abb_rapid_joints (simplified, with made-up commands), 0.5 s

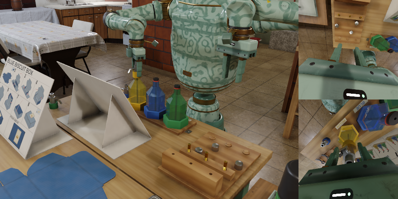R joints 88 31 -87 117 118 -112 -39, 399 -89 190, 1 0 -100, 31 95 1, 57. L joints 141 81 -123 116 140 -118 73, 391 410 307, 1 -1 -100, 0 -100 1, 39. Torso joints 318. Base. Camera 1096 867 590, -57 -71 -42, -78 63 1
T_ROB_R: MoveAbsJ [87.9,30.6,-86.7,117.1,118.0,-112.5,-39.1], v10, fine, tool0;
T_ROB_R: g_MoveTo 56.8;
T_ROB_L: MoveAbsJ [141.3,80.6,-122.8,115.7,139.8,-117.6,73.4], v10, fine, tool0;
T_ROB_L: g_MoveTo 39.0;
Set_torso [318.4];
Set_base [0.0,0.0,0.0];

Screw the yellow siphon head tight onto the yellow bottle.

T_ROB_R: MoveAbsJ [88.1,30.3,-86.9,117.1,118.0,-112.5,-38.7], v10, fine, tool0;
T_ROB_R: g_MoveTo 30.0;
Set_base [0.1,0.0,0.0];
